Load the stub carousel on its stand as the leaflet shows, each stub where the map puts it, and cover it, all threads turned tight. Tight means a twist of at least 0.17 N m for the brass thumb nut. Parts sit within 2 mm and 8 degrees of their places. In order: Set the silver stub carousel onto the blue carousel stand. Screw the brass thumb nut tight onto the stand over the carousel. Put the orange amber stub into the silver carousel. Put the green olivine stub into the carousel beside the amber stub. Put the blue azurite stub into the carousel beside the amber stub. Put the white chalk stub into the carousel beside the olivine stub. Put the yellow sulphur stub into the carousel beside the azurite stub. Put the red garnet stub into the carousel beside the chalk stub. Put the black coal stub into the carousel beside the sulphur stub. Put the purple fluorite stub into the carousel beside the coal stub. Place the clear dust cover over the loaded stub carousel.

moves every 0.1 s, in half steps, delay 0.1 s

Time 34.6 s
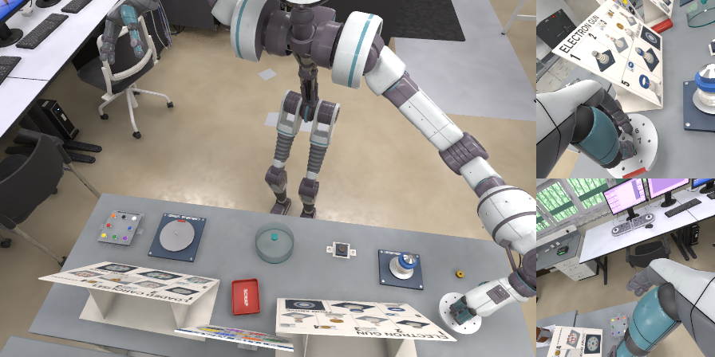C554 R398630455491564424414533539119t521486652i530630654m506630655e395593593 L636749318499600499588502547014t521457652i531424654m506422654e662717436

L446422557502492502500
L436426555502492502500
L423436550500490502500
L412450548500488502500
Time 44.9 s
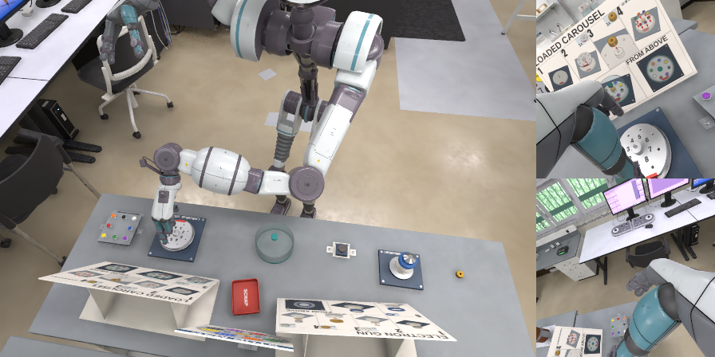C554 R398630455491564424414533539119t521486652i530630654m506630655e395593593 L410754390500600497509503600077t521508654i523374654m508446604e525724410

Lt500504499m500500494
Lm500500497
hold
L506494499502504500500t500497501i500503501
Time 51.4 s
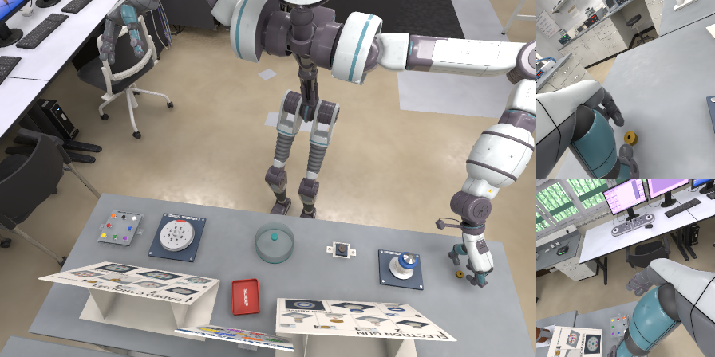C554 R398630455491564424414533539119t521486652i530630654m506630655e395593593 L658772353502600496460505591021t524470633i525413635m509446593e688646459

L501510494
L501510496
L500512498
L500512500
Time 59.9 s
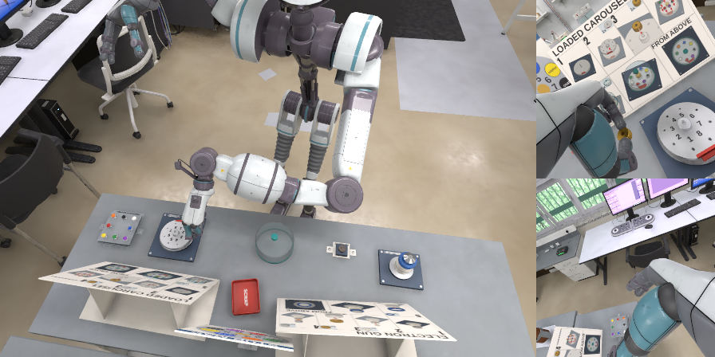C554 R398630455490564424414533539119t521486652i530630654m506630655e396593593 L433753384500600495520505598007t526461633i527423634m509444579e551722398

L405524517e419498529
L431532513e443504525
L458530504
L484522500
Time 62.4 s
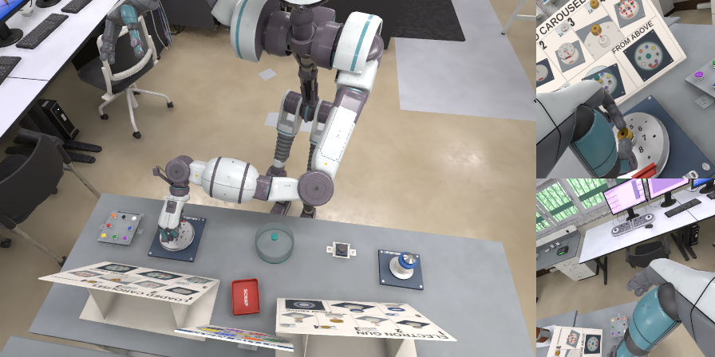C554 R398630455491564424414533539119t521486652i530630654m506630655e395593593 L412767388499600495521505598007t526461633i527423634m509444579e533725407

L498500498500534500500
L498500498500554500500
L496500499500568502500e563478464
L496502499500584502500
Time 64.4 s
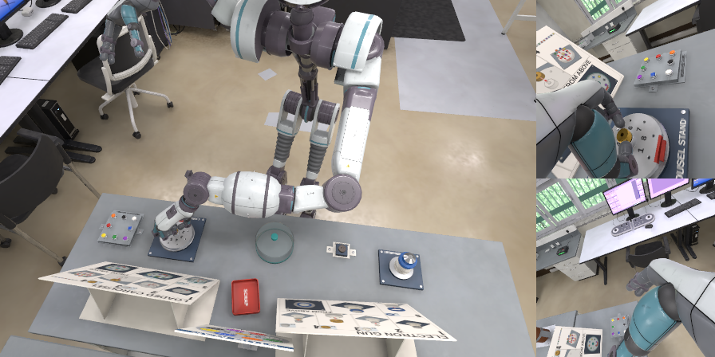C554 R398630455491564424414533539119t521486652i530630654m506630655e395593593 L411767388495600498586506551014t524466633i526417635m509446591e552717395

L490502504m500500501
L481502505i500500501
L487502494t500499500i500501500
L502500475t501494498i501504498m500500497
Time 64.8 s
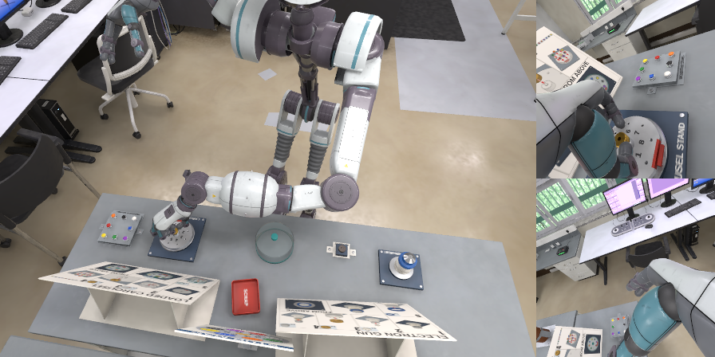C554 R398630455490564424414533539119t521486652i530630654m506630655e395593593 L409767388495600498586506550015t524467633i526418635m509446593e550717396

L504502463t500491497i501507497m500501496
L497502458m500500496
L519502481t497496499i499497502m500499503
L549502519t499496499m500499504e551502490
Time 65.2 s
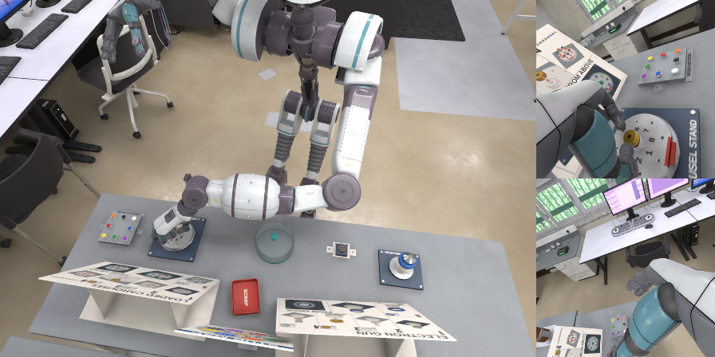C554 R399629456490564424414533539119t521486652i530630654m506630655e395593594 L410767383494600497586506550011t524466634i527424633m509446589e551717396

L541500532500500498500
L503496520t500501500
L477498522
L473500533i501504498
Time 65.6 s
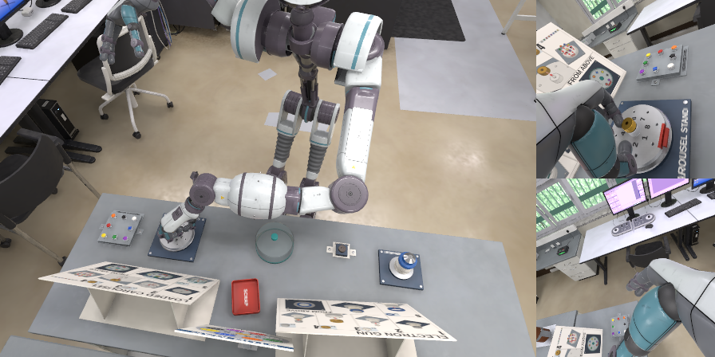C554 R398630455491564424414533539119t521486652i530630654m506630655e395593593 L415767386495600497586506551014t524464633i525416637m509446593e556717394

L486500539
L502500536i501507497
L481498507i501507498
L445498472i501506498
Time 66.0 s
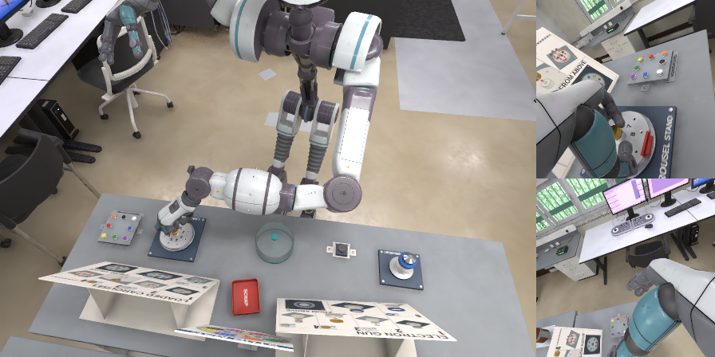C554 R397630455491564424414533539119t521486652i530630654m506630655e395593593 L412768393495600497586505550013t524465633i526418635m509446593e553719396

L454498467i500501500e458482503
L497502480i500498501
L525502480
L530502469
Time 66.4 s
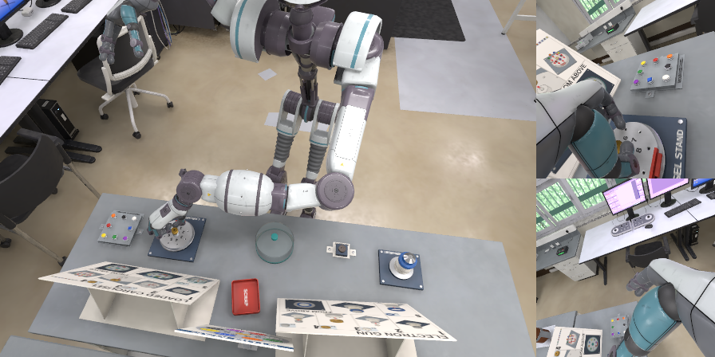C554 R397630455491564424414533539119t521486652i530630654m506630655e396593593 L406767389496600497586505550012t527466633i526420635m509446593e547716397

L516502459t495498500i500499500
L503504453t493497499
L523508476
L552506512t493492496e557506491
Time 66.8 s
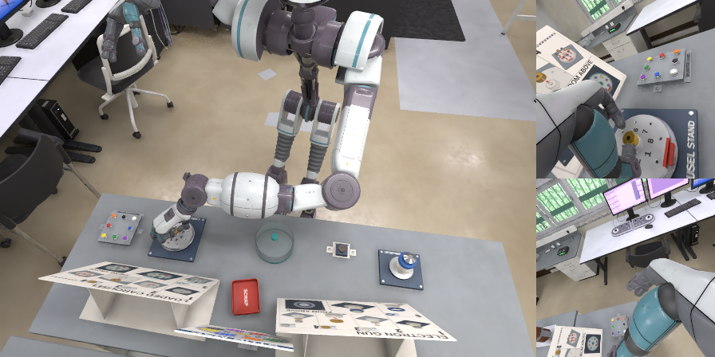C554 R399629456490564424414533538119t521486652i530630654m506630655e396593594 L410767383495600497586506550016t525469635i526419635m509446593e550716396

L541504530t498497498
L503496520t501500500
L477496522i500501500
L473498533
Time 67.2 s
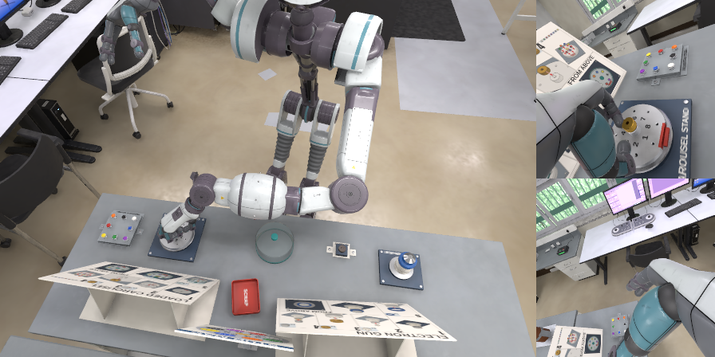C554 R398630455490564424414533539119t521486652i530630654m506630655e395593593 L415767387495600497586506551013t523464633i525415637m509446593e555717395

L484500541t501501500i501505498
L500502538i501507497
L481500507i501507497
L447498472i501506498e446484504
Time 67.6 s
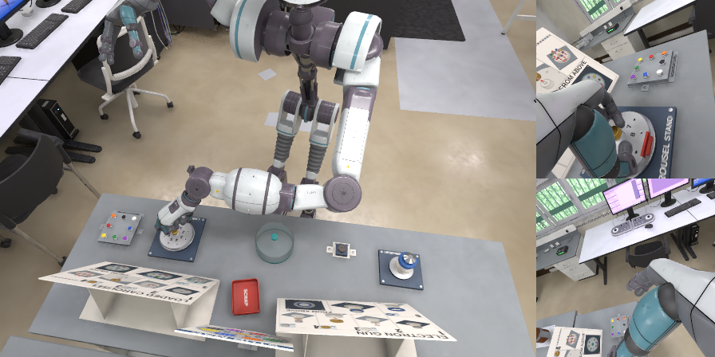C554 R397630455491564424414533539119t521486652i530630654m506630655e395593594 L412768394495600497586505550012t524465633i526419635m509446593e553719396

L454498467i500501500
L497502480i500498501
L526504482
L528500469t497499500
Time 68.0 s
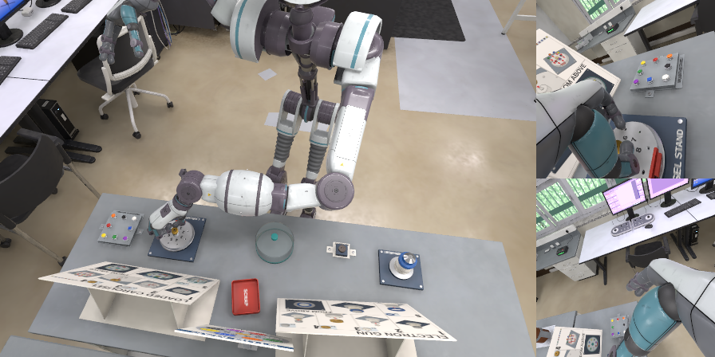C554 R397630455491564424414533539119t521486652i530630654m506630655e396593593 L406767389496600497586505550012t527465633i526420635m509446593e547717397

L516502457t495499500
L503504453
L524508474t492495498
L552508512t493492496e557506491
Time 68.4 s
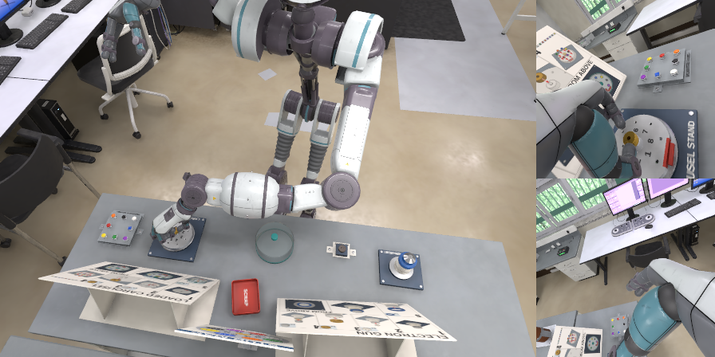C554 R399629456490564424414533538119t521486652i530630654m506630655e396593594 L410767384495600497586506550016t525469636i526420635m509446593e550716396

L539506528t498496498
L501498520t501500500
L477494524
L473496535
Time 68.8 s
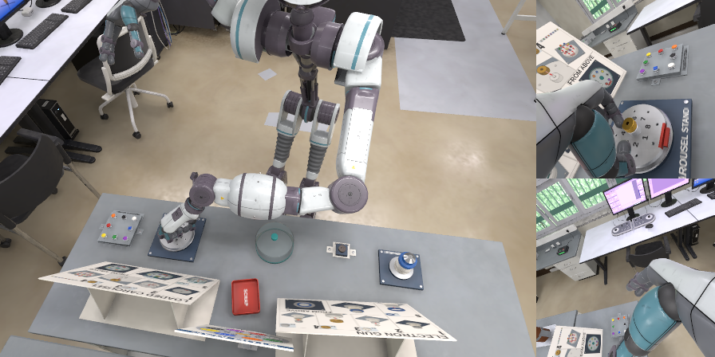C554 R398630455491564424414533539119t521486652i530630654m506630655e395593593 L415768386495600497586506551012t523464633i525417636m509446593e556717395

L484500541t501501500
L502502538i501507498
L481500507
L445498472i500506498e444484505
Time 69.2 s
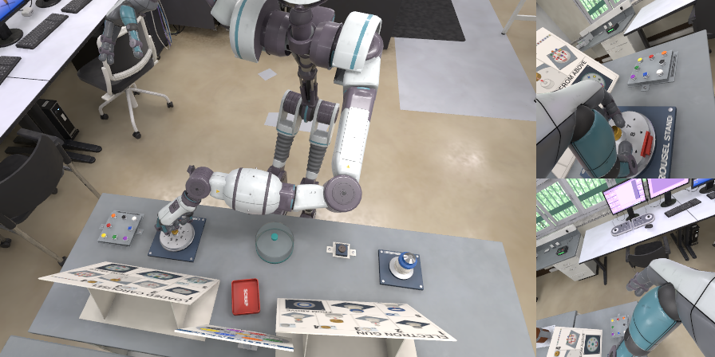C554 R397630455491564424414533539119t521486652i530630654m506630655e395593594 L412768394495600497586505550013t524465633i526418635m509446593e553719396

L454498467i500501499
L497500480i500499500
L525502480i500498501
L528502469
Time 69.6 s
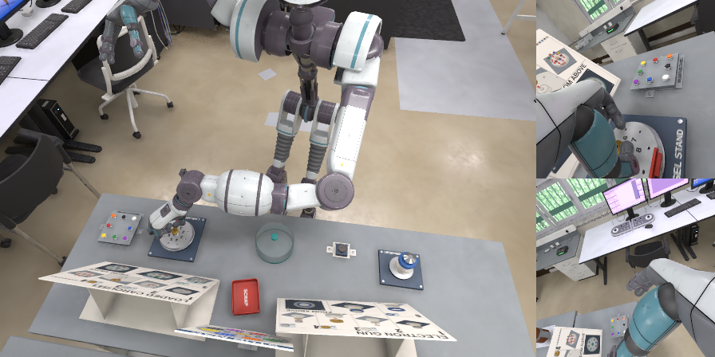C554 R397630455491564424414533539119t521486652i530630654m506630655e396593593 L406767389496600497586505550012t527466633i526420635m509446593e547717397

L516502459t495498500
L503504453
L522508474
L552510512t493492496e557508491
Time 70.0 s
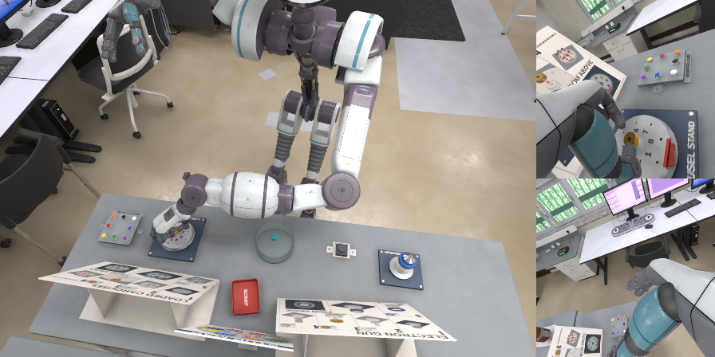C554 R399629456490564424414533538119t521486652i530630654m506630655e396593594 L410766383495600497586506550017t526469636i526420635m509446593e550716396

L541508530t498496498e544508495
L501498520t501500500
L475494522
L473496535i500502499
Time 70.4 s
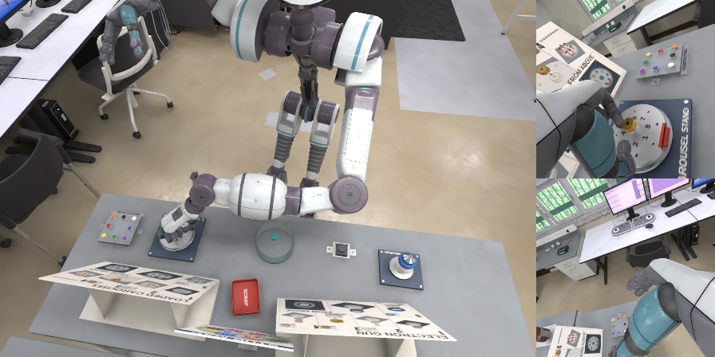C554 R398630455491564424414533539119t521486652i530630654m506630655e395593593 L415768386495600497586506551012t523463633i525417636m509446593e556717395

L486500541t501501500i501504498
L502502536i501506497
L481498507i501507497
L445498472e444484505
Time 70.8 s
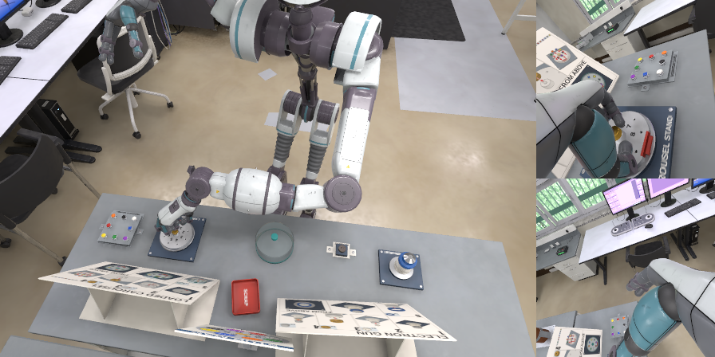C554 R397630455491564424414533539119t521486652i530630654m506630655e395593594 L412768393495600497586505550013t524465633i526418635m509446593e553719396

L454498467
L497502480i500499501
L526502482i500498501
L530502471t497498500
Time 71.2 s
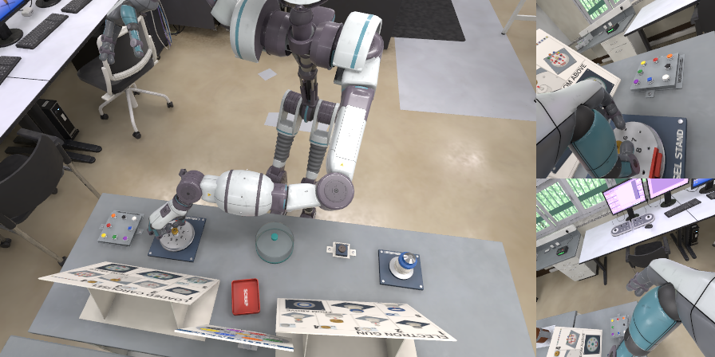C554 R397630455491564424414533539119t521486652i530630654m506630655e396593593 L406767389496600497586505550012t527465633i526421634m509446593e547717397

L525502478t495499500
L519504495
L509506505t493496498
L501504506
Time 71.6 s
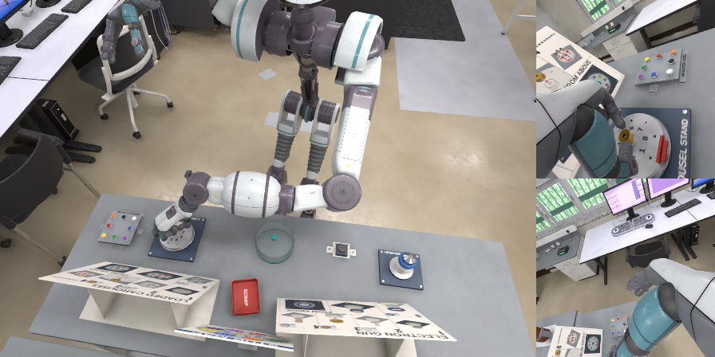C554 R398630455491564424414533538119t521486652i530630654m506630655e395593594 L411767387495600497586506550012t524465634i526419635m509446593e551717396

Lt500500499
Lt502501500
Lt503501500
Lt502500501
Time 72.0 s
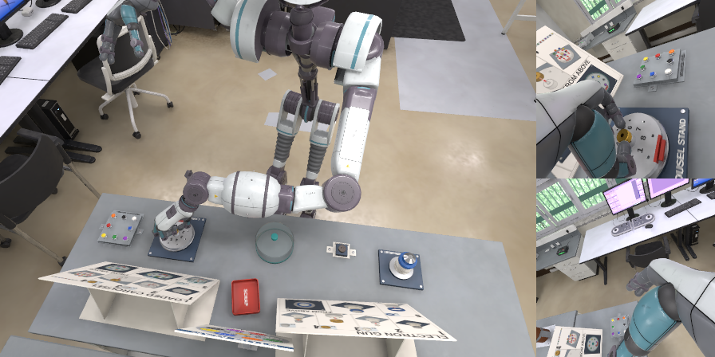C554 R398630455491564424414533539119t521486652i530630654m506630655e395593593 L411767388495600497586506550012t523465633i526419635m509446593e551718396

L496502501
L484502502
L482502499
L496500484
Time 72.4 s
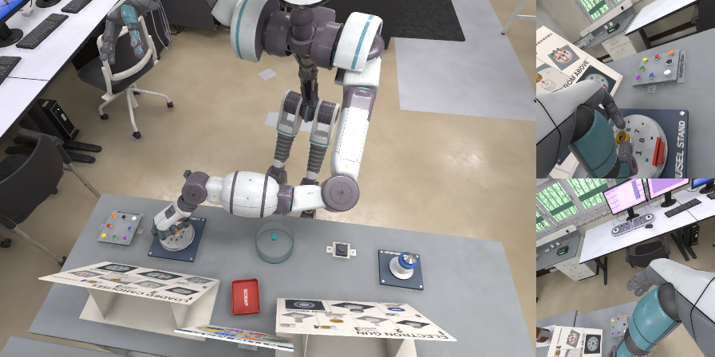C554 R398630455491564424414533539119t521486652i530630654m506630655e395593593 L409768388495600497586505550014t524466634i526419635m509446593e550718396

L506500471e507488493
L498502460t499496498
L503502469t497495497
L535502505t498493496
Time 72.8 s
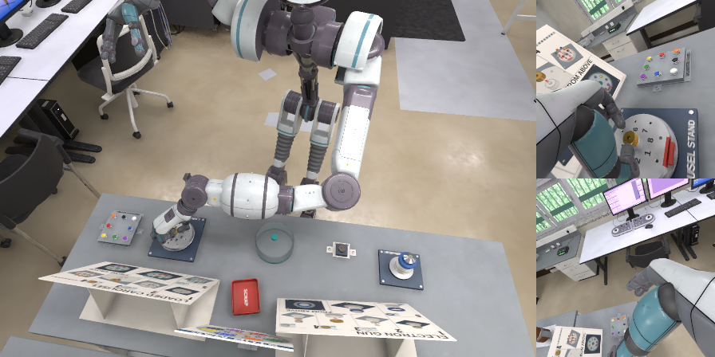C554 R399629456490564424414533539119t521486652i530630654m506630655e396593594 L410767383495600497586506550016t524469635i526419635m509446593e550716395

L554500532
L527498528t500499499
L489498518t501501501
L472500527t501502501e470498505
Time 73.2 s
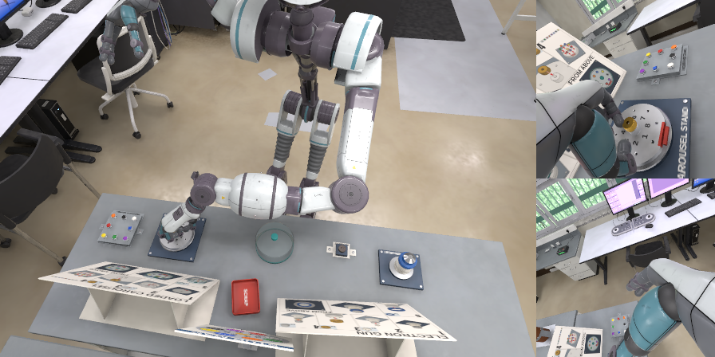C554 R398630455491564424414533538119t521486652i530630654m506630655e395593593 L416767386495600497586506551012t523463632i525415636m509446593e557718395

L476500538i501505499e478500503
L494500541i501507498e494504503
L496500525i501507498
L464500489i501507497
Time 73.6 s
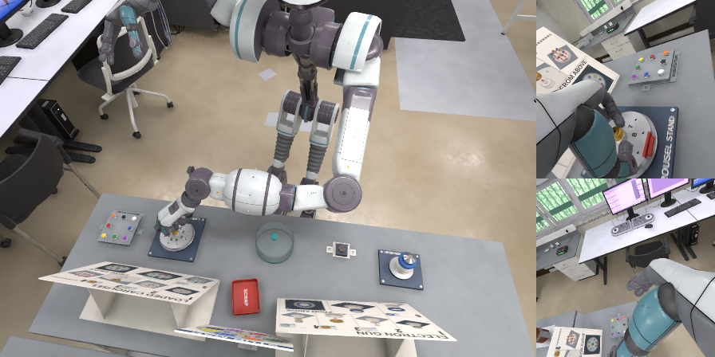C554 R397630455491564424414533539119t521486652i530630654m506630655e395593593 L412768393495600498586505550013t524465633i526417636m509446593e553718396

L446500466
L473500472i500499500
L512502484i500497501
L529502475t498498500i499497501
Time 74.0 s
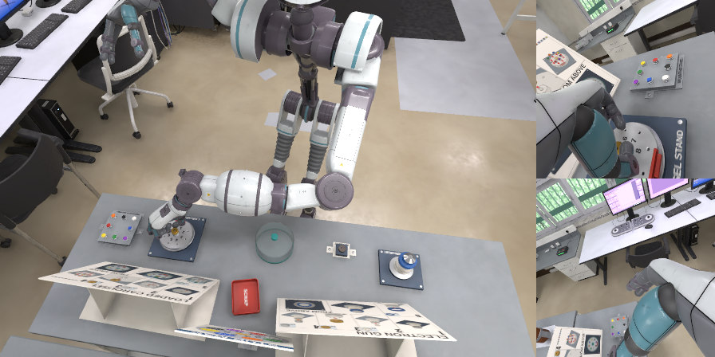C554 R397630455491564424414533539119t521486652i530630654m506630655e396593593 L406767389496600497586505550012t527465633i526420634m509446593e547717397

L528502473
L524504486e521496493
L516506499t493497499
L505504505t495497499
